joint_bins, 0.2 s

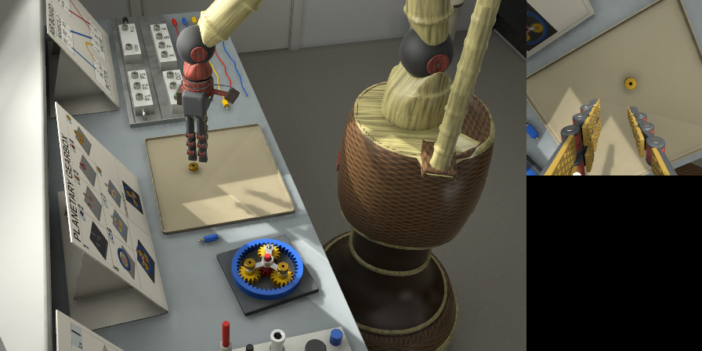R joints -23 12 34 90 2 45 24, 542 223 111, -1 2 -100, -4 -100 -2, 38. Torso joints 138. Base. Camera 265 1357 1085, 8 -73 -67, -99 -14 4

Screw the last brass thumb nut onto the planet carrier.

137 138 130 122 126 122 82 74 128 128 128 128
